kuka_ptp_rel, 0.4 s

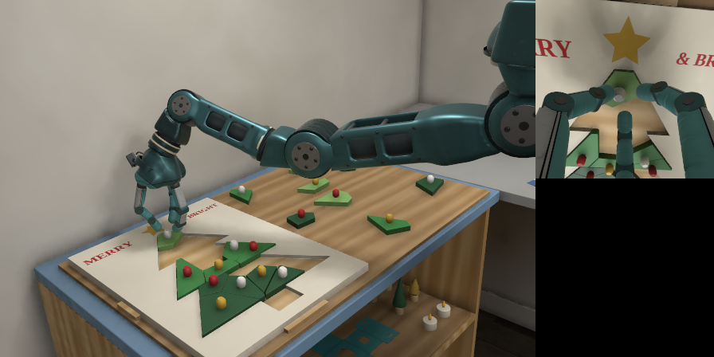R joints -26 70 40 27 -81 139, 637 321 62, 0 0 -100, -35 -94 0, 30, tips 0 -22 153, 21 12 153, -21 12 153. Torso joints 483. Base. Camera -279 785 566, 72 -58 -39, -64 -76 -6

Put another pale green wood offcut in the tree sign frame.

PTP_REL {A1 9.23, A2 -6.41, A3 18.53, A4 0.38, A5 -8.57, A6 7.60}
GRIP(25.6)
SET_index({index_x -1.0, index_y -0.2, index_z -0.3})
SET_middle({middle_x 0.9, middle_y -0.7, middle_z -0.2})
